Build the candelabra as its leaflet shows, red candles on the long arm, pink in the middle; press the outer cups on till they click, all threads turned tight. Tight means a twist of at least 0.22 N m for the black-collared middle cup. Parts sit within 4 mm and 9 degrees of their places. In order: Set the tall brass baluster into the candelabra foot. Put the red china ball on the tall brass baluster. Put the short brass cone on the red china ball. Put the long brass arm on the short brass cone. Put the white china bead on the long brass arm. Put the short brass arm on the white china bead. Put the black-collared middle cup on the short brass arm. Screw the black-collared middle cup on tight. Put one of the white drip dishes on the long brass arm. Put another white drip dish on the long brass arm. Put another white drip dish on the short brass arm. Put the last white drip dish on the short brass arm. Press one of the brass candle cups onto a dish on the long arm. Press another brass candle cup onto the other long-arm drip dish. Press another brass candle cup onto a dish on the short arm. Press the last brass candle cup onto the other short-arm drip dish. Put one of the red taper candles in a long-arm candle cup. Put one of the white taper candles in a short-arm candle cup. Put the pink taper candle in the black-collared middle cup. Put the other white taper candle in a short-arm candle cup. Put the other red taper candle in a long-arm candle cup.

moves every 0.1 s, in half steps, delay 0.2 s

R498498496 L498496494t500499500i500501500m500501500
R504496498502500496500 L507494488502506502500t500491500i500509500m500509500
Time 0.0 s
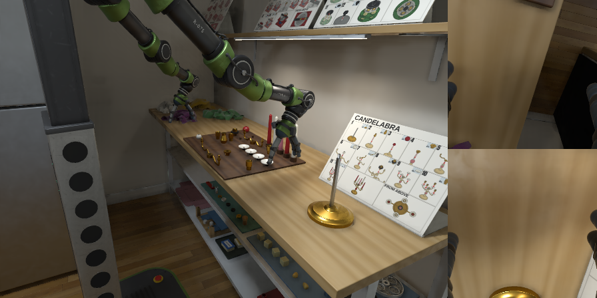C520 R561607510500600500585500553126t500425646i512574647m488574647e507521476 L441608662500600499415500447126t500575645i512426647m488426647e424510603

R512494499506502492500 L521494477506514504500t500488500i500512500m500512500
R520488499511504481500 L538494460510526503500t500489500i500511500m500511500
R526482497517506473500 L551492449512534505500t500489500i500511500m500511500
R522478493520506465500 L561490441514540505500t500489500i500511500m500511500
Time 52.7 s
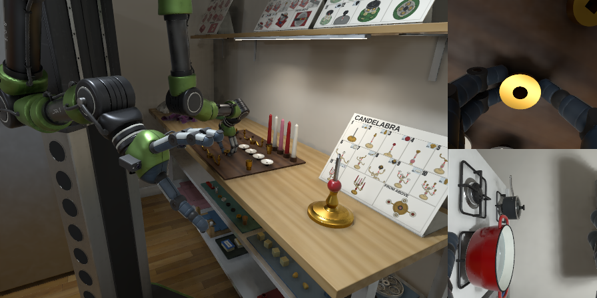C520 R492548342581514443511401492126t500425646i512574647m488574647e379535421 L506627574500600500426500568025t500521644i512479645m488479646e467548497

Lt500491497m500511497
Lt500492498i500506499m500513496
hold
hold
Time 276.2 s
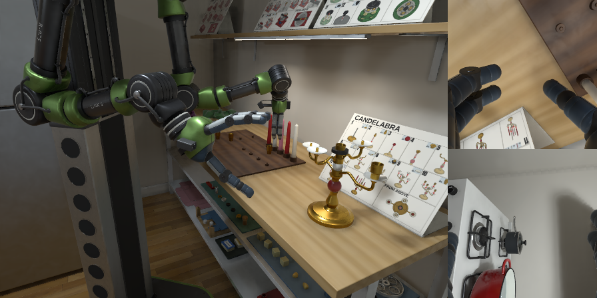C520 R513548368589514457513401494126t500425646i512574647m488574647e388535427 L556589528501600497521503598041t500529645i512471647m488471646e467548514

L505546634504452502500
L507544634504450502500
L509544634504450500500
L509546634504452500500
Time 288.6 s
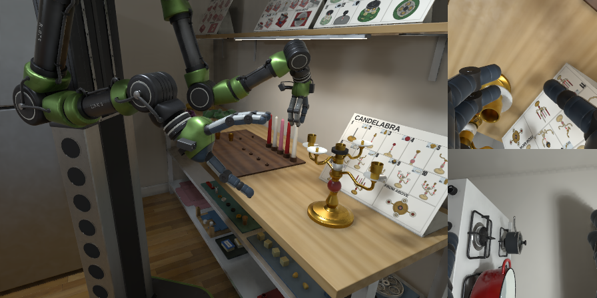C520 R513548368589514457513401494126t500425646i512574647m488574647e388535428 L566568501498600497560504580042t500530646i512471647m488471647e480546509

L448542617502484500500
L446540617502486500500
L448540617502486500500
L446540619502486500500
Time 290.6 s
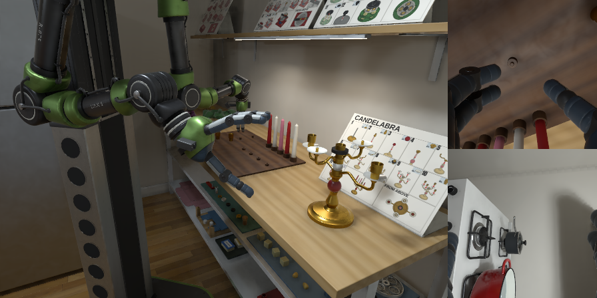C520 R513548368589514457513401494126t500425646i512574647m488574647e388535427 L523604603500600498520502598042t500530646i512471647m488471647e465548520

L452536611502486502500
L459530594502488502500
L470524572502490500500
L482514543
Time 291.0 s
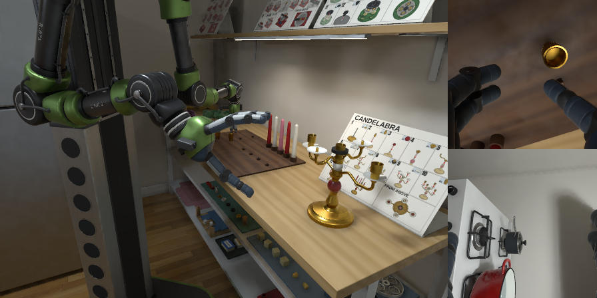C520 R513548368589514457513401494126t500425646i512574647m488574647e388535427 L515611622500600499511501599042t500530646i512471647m488471647e470546530

hold
L496498504
hold
hold
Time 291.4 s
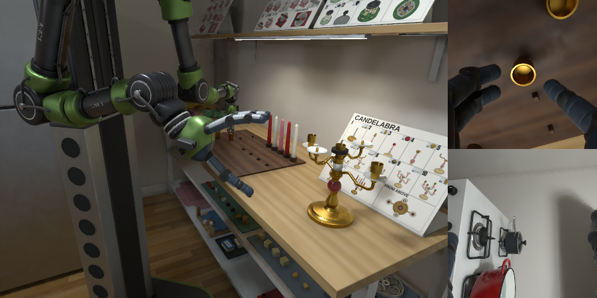C520 R513548368589514457513401494126t500425646i512574647m488574647e388535427 L513613627500600499509501600042t500530646i512471647m488471647e471545534

hold
L500516502
L500534502502500502500t500496500i500504500m500504500
L498546502t500488500i500512500m500512500
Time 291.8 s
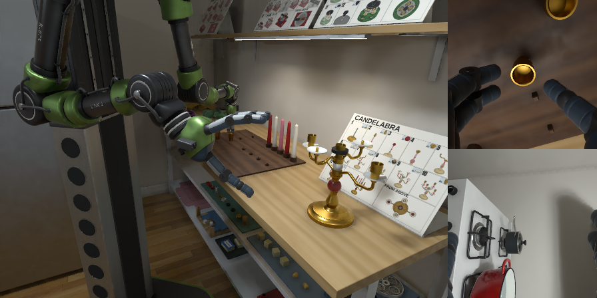C520 R513548368589514457513401494126t500425646i512574647m488574647e388535427 L513614627500600500509500600042t500530646i512471647m488471647e471545534

L498546500t500488500i500512500
L498532500t500492500i500508500m500508500
Lt500493498i500505499m500505499
L498504498t500485494i500511496m500511496
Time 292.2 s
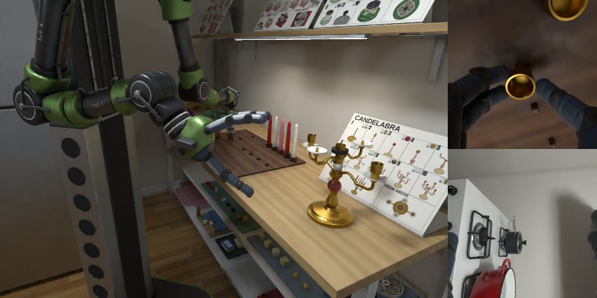C520 R513548368589514457513401494126t500425646i512574647m488574647e388535427 L513621628499600500509500600022t500520646i512481647m488481647e472545536

Lt500478489i500517493m500518493
Lt500480490m500517493
Lt500480491i500517493m500518493
Lt500480491i500519493m500519493
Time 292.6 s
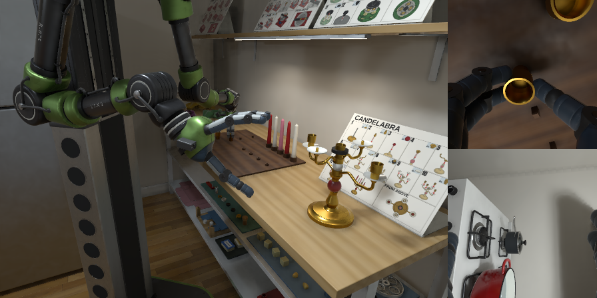C520 R513548368589514457513401494126t500425646i512574647m488574647e388535427 L513622628500600500509500600018t500516644i512482646m488481646e472545536

Lt500479490m500520492
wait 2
L500488500
L500478498
L500468500
L498468498
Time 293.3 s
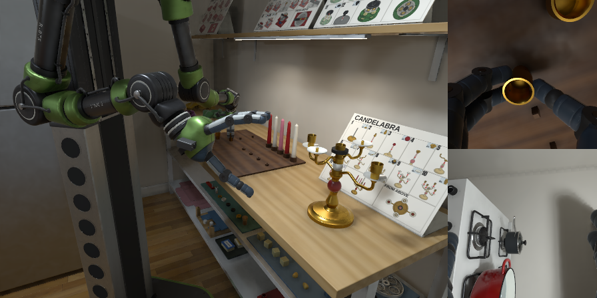C520 R513548368589514457513401494126t500425646i512574647m488574647e388535427 L513621628499600500509500600017t500516644i512482646m488482646e472545536

L498476498
hold
hold
L500496498t500480491i500520492
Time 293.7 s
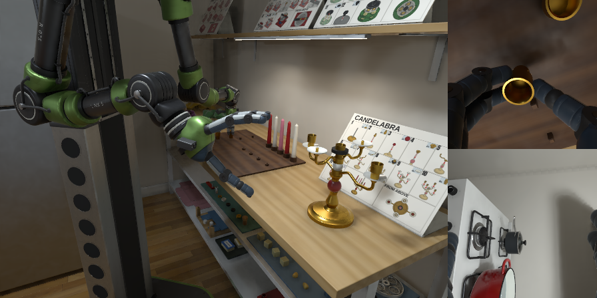C520 R513548368589514457513401494126t500425646i512574647m488574647e388535427 L513617628500600501509499600017t500516644i512482646m488482646e472545535

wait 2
L498498498
L500496496
L507492480500504500500
L520484459500506500500
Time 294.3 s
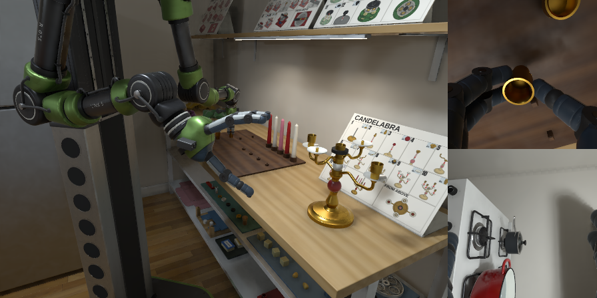C520 R513548368589514457513401494126t500425646i512574647m488574647e388535427 L513616628500600500509500600017t500516644i512482646m488482646e472545535

L536472430500510500500
L549462409500512500500
L556458391498514500500
L560458385498514500500
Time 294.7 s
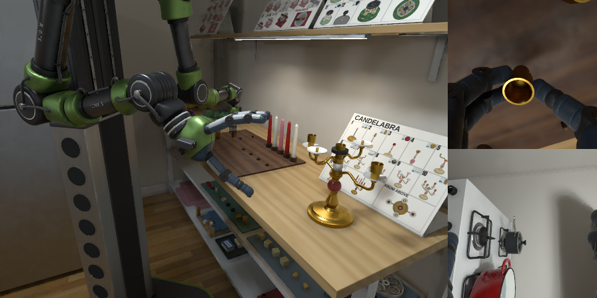C520 R513548368589514457513401494126t500425646i512574647m488574647e388535427 L518613618499600501514499599017t500516644i512482646m488482646e470547528

L562456385498514500500
L562456385498514500500
L562456385498516500500
L562456385498516500500
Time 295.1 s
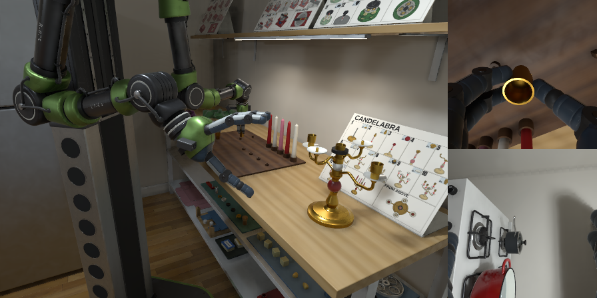C520 R513548368589514457513401494126t500425646i512574647m488574647e388535427 L529605599499600500522500598017t500516644i512482646m488482646e466548519

L562456383496516500500
L562456383496514500500
L562456383496514500500
L562456385498514500500t500481492
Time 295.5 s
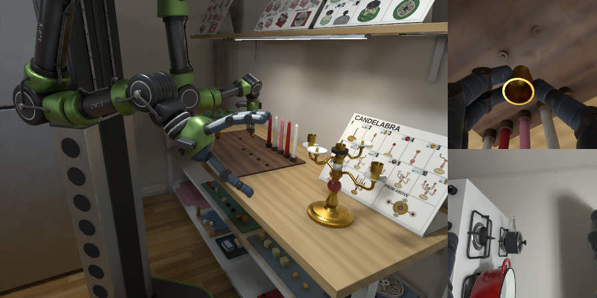C520 R513548368589514457513401494126t500425646i512574647m488574647e388535427 L540598579499600500531501595017t500516644i512482646m488482646e463548515

L564456384498516500500
L564456384498516498500
L564456384498516500500
L564456382496516500500
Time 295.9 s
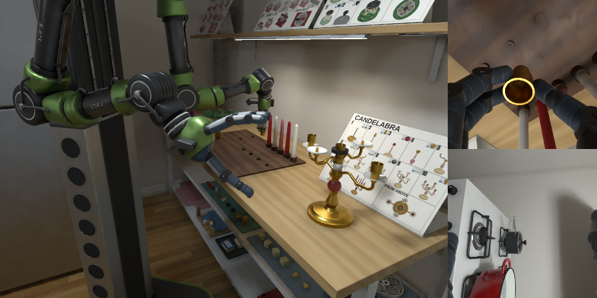C520 R513548368589514457513401494126t500425646i512574647m488574647e388535427 L550591559498600500539501592017t500517644i512482646m488482646e464548515

L564456382496514500500
L564456382496514500500
L562456385498514500500
L562456385498516500500
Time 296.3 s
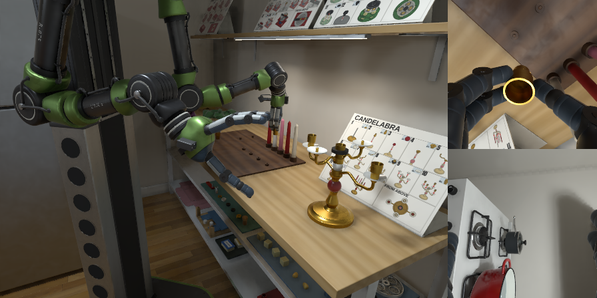C520 R513548368589514457513401494126t500425646i512574647m488574647e388535427 L561584539498600499547502588017t500517644i512482646m488482646e471548515

L562454385498516500500
L562454383498516500500
L562454385498516500500
L562454385498514500500t500482492i500518492m500519492
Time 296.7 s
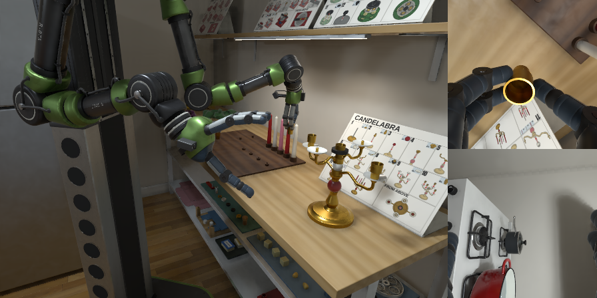C520 R513548368589514457513401494126t500425646i512574647m488574647e388535427 L572577520498600499555503583017t500517644i512482646m488482646e481546512

L562454385498514500500
L560456385498514500500
L560456385498516500500
L560456385498516500500t500480492i500519492m500519492
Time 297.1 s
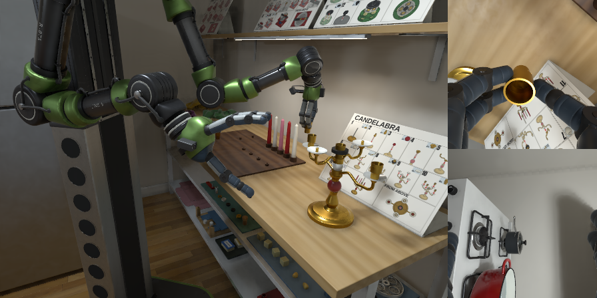C520 R513548368589514457513401494126t500425646i512574647m488574647e388535427 L583569500497600498562503578018t500517644i512483646m488482646e494541506

L560454385498516500500
L560454385498514500500
L562454385498514500500
L560456387498514500500
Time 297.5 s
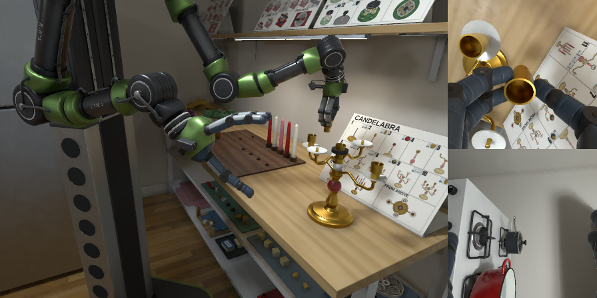C520 R513548368589514457513401494126t500425646i512574647m488574647e388535428 L594562480496600498569504572018t500517644i512483646m488483646e507534496

L560460389498516500500
L555468395498514500500
L540494422498510500500
L524518453
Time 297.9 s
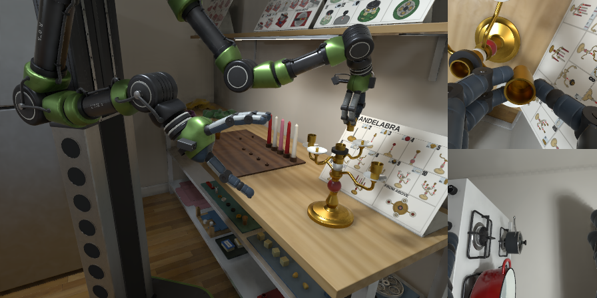C520 R513548368589514457513401494126t500425646i512574647m488574647e388535428 L605556461495600498575505566018t500517644i512483646m488483646e519522486

L507526482
L500514496498502498500
L498504502
hold
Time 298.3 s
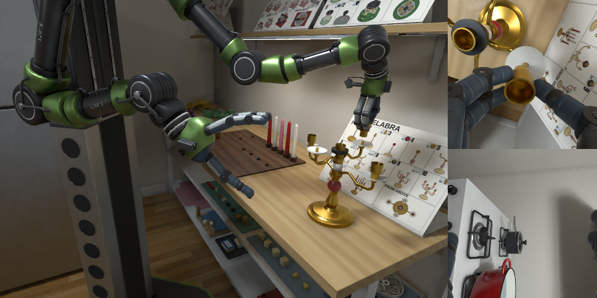C520 R513548368589514457513401494126t500425646i512574647m488574647e388535428 L608559454495600498576505564018t500517644i512483646m488483646e521519483

hold
hold
hold
hold
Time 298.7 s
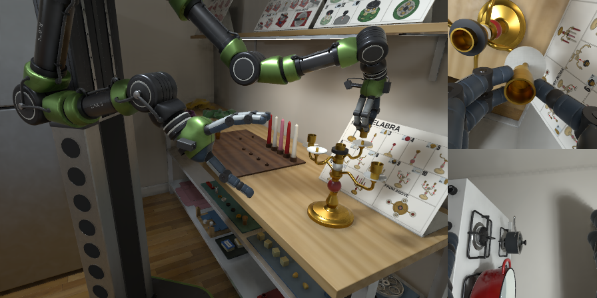C520 R513548368589514457513401494126t500425646i512574647m488574647e388535428 L608559455495600497577505564018t500517644i512483646m488483646e521519483

hold
L496496504
hold
hold
hold
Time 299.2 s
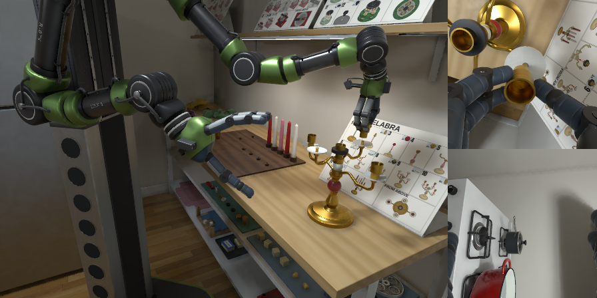C520 R513548368589514457513401494126t500425646i512574647m488574647e388535428 L608559455495600497577505564018t500517644i512483646m488483646e521519483

L498500502
L500504502502500500500
L500508502
L500510502502500498500
L500510502
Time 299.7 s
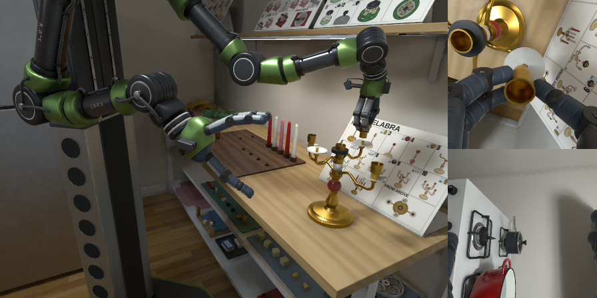C520 R513548368589514457513401494126t500425646i512574647m488574647e388535428 L608560455495600498577505564018t500517644i512483646m488483646e521519483

L500512502
L498512502
L498512502
L498512502
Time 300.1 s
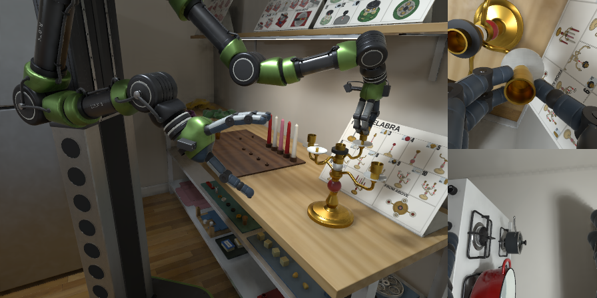C520 R513548368589514457513401494126t500425646i512574647m488574647e388535428 L608562455496600498577504564018t500517644i512483646m488483646e520520483

L498512502
L498514502
L498512502
L498510502
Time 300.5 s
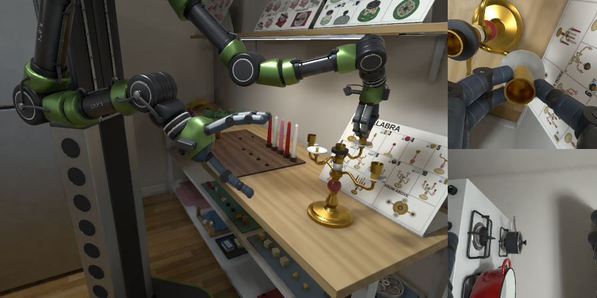C520 R513548368589514457513401494126t500425646i512574647m488574647e388535428 L608564455496600499577504564018t500517644i512483646m488483646e520520483

L496508502
L496512502
L498514502
L498516502
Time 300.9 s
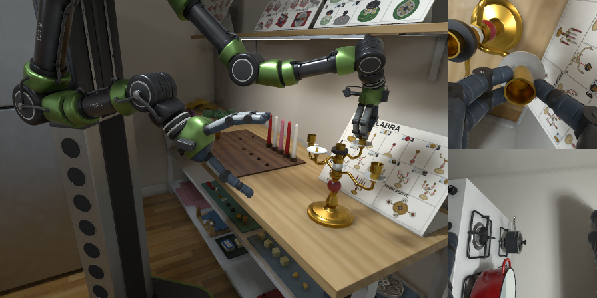C520 R512548368589514457512401494126t500425646i512574647m488574647e388535428 L608565455497600498577504564017t500517644i512483646m488483646e520520483

L496518502
L496520502
L496524502
L500498502500500500500
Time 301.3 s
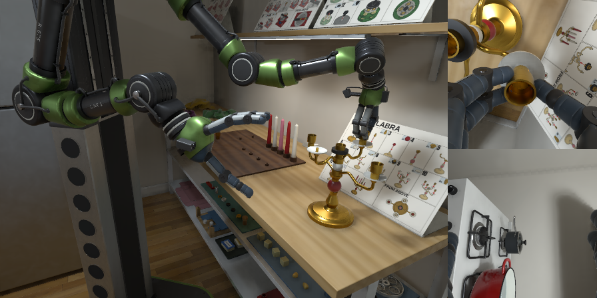C520 R512548368589514457512401494126t500425646i512574647m488574647e388535427 L608566455497600498577504564017t500517644i512483645m488483645e520520483

Lt500477489i500517494m500518494
hold
hold
hold
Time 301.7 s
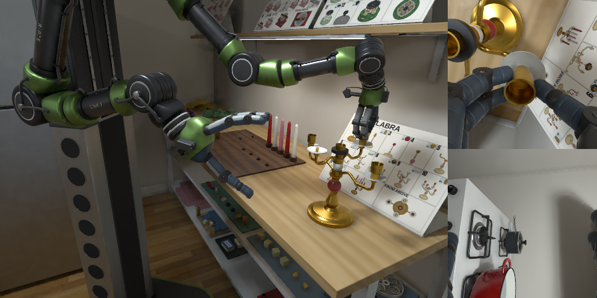C520 R513548368589514457513401494126t500425646i512574647m488574647e388535427 L608565455497600498577504564017t500517644i512483646m488482646e520520483

L498500502i500519493m500519493
L496498502
L496496502
L496494502
L498494502502500500500
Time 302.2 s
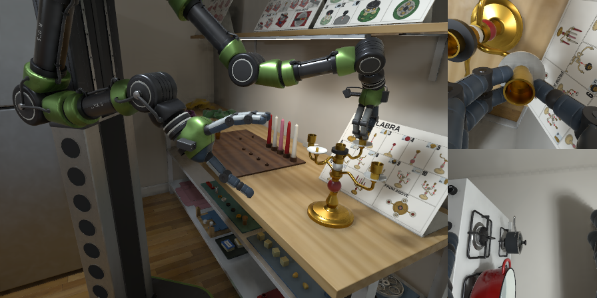C520 R513548368589514457513401494126t500425646i512574647m488574647e388535428 L608565455497600498577504564017t500517644i512483646m488482646e520520484

hold
Lt500479490
hold
hold
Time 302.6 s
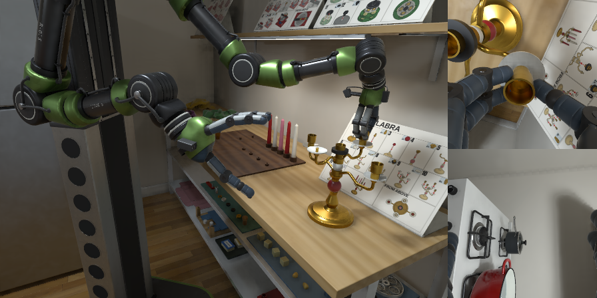C520 R513548368589514457513401494126t500425646i512574647m488574647e388535428 L608565455496600499577503564018t500517644i512482646m488482646e520520483

L498498502t500486495i500512496m500513496
Lt500497499i500503499m500503499
Lt500501500i500499500m500499500
L498500502t500502500i500498500m500498500
Lt500503500i500497500m500497500
Lt500505500i500494500m500495500
Lt500507500i500493500m500493500
L496496502
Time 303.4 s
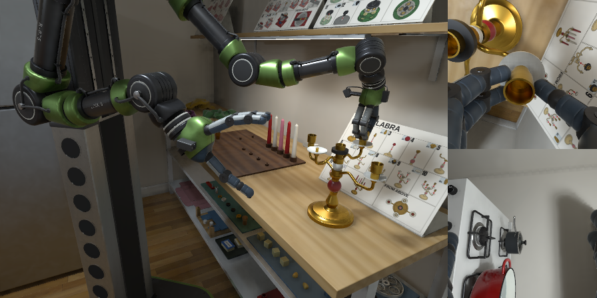C520 R513548368589514457513401494126t500425646i512574647m488574647e388535428 L608565455497600499577503564024t500521645i512479646m488479646e520520483

L496476502t500504501i500497500m500497500
L492458506500498500500t500504501i500497500m500497500
L478460533500494500500
L455480566500490500500
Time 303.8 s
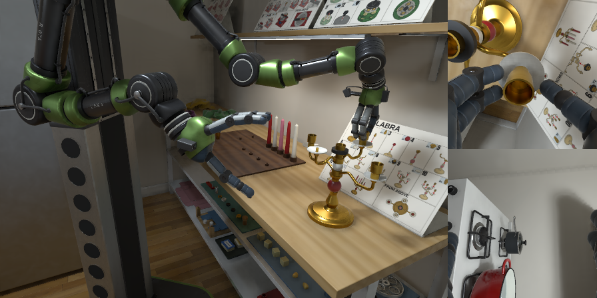C520 R513548368589514457513401494126t500425646i512574647m488574647e388535428 L608563455497600499577503564037t500527645i512473646m488473646e520520483

L439506595500486500500
L430522610500486500500t500501500
L426530616500484500500
L424534616500484500500
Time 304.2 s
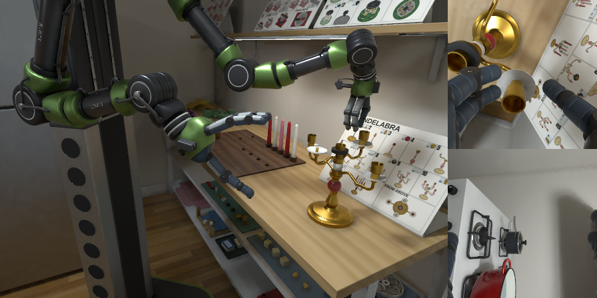C520 R513548368589514457513401494126t500425646i512574647m488574647e388535428 L601561466497600499573503568041t500529646i512471646m488471647e512529491

L424534616500482500500
L424536614502482500500
L424534614502482500500
L424534614502484500500
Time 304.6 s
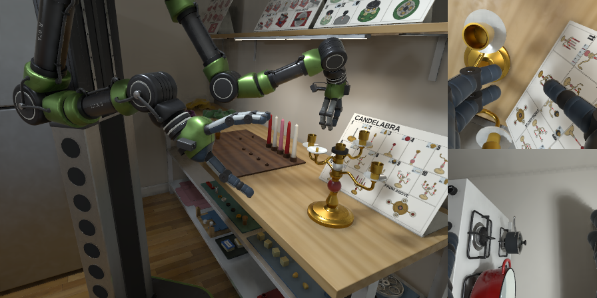C520 R513548368589514457513401494126t500425646i512574647m488574647e388535428 L589567486498600498566503575041t500530646i512471646m488471647e499539501

L424534614500484500500
L424536614500484502500
L424536616502484502500
L426534616502484500500
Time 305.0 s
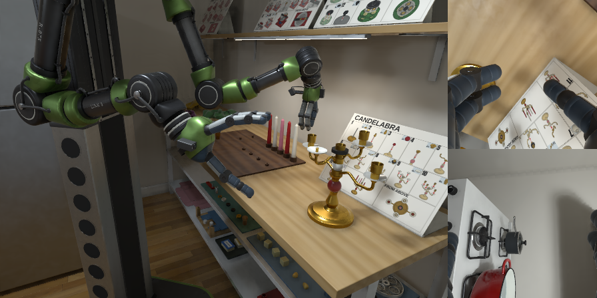C520 R513548368589514457513401494126t500425646i512574647m488574647e388535428 L576573506499600498558503581041t500530646i512471646m488471647e485545509

L426534614502482500500
L426534612502482500500
L424534614502482500500
L424534614502484500500
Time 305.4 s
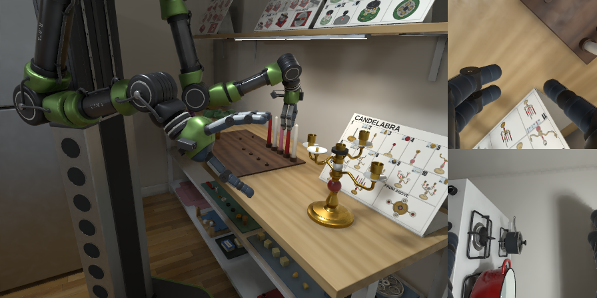C520 R513548368589514457513401494126t500425646i512574647m488574647e388535427 L564579526498600498550503587042t500530646i512471646m488471647e472547514

L424534614502484500500
L424536614502484500500
L424534614502482500500
L426534614502482498500
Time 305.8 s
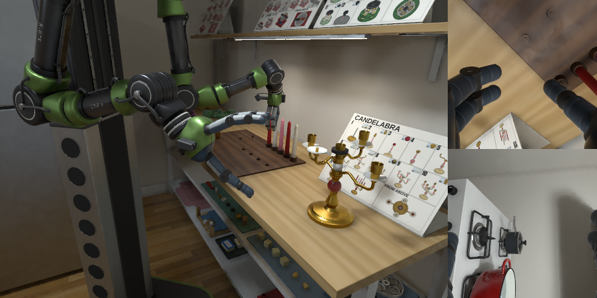C520 R513548368589514457513401494126t500425646i512574647m488574647e388535427 L551585545499600498541503591042t500530646i512471646m488471647e461548514

L426534614502484500500
L426536614502484500500
L426534614504484500500
L426534614504482500500
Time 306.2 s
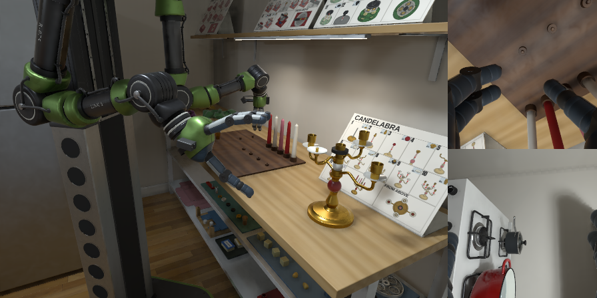C520 R513548368589514457513401494126t500425646i512574647m488574647e388535427 L539591565499600498531503595042t500530646i512471646m488471647e457548512

L426534614504482500500
L426536614502482500500
L426534616502484500500
L426534616502484500500
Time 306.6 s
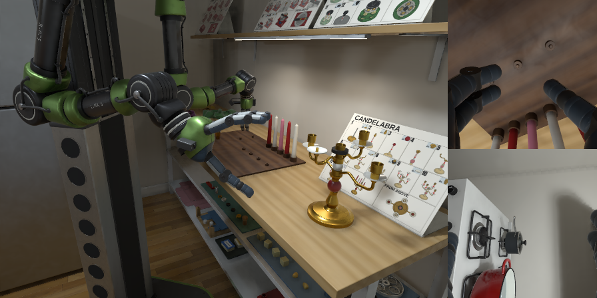C520 R513548368589514457513401494126t500425646i512574647m488574647e388535427 L526597584500600498521502598042t500530646i512471646m488471647e458548512

L426534616502484500500
L426534616502482500500
L426534616502482500500
L426534616504482502500
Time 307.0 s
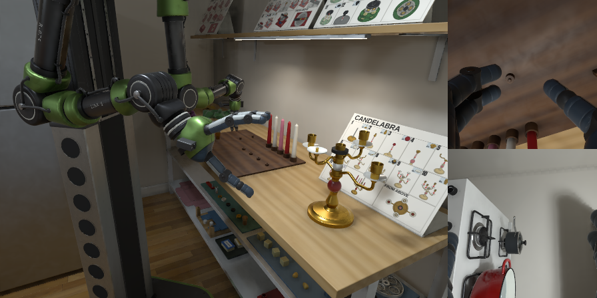C520 R513548368589514457513401494126t500425646i512574647m488574647e388535427 L514603604500600498512502599042t500530646i512471646m488471647e463548518

L428534614504484502500
L430532608502484502500
L441526591502486500500
L454520573502490500500
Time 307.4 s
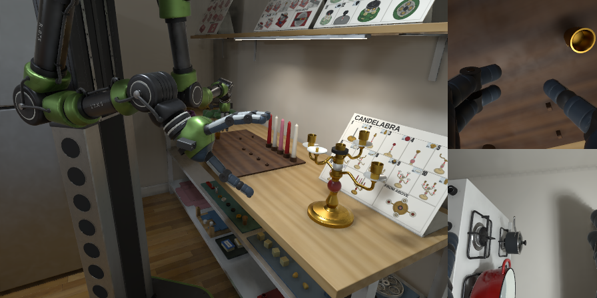C520 R513548368589514457513401494126t500425646i512574647m488574647e388535427 L501610624500600499502501600042t500530646i512471646m488471647e467547530

L472510544
hold
hold
L498498498
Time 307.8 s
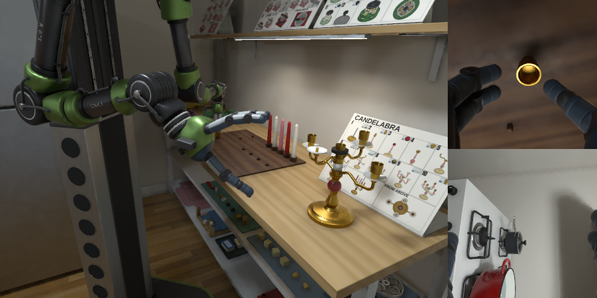C520 R513548368589514457512401494126t500425646i512574647m488574647e388535427 L494613636500600499496501600042t500530646i512471646m488471647e468545537

hold
hold
hold
hold
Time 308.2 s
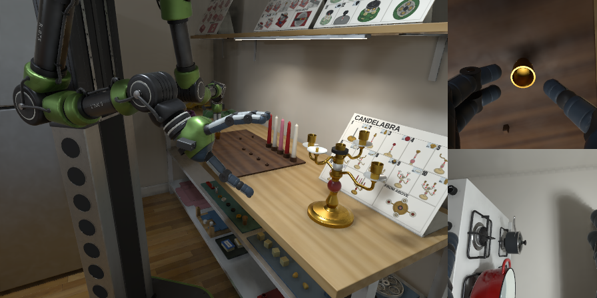C520 R513548368589514457513401494126t500425646i512574647m488574647e388535427 L494613636500600500496500600042t500530646i512471646m488471647e468545537

L502500496
hold
hold
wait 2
L500514500
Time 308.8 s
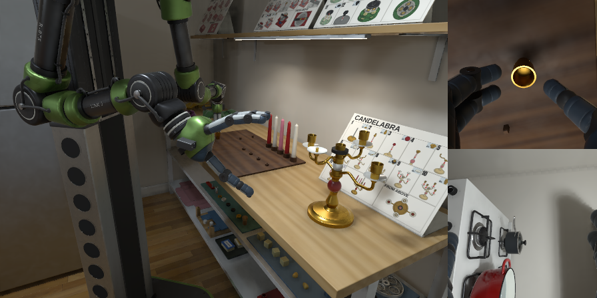C520 R513548368589514457513401494126t500425646i512574647m488574647e388535427 L494613636500600500496500600042t500530646i512471646m488471647e468545537

L500532502t500495500i500504500m500504500
L502544504t500488500i500512500m500512500
L500544502t500488500
L500530500502498500500t500492500i500508500m500508500
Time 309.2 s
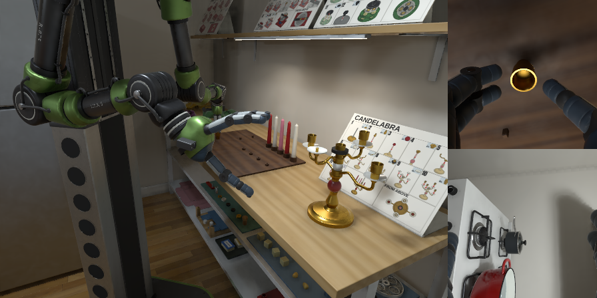C520 R513548368589514457513401494126t500425646i512574647m488574647e388535427 L494618636500600499496501600034t500526646i512475647m488475647e468545538

L500516498t500495498i500503499m500503499
Lt500487494i500508496m500509496
Lt500479489i500514493m500515493
Li500514494m500515494
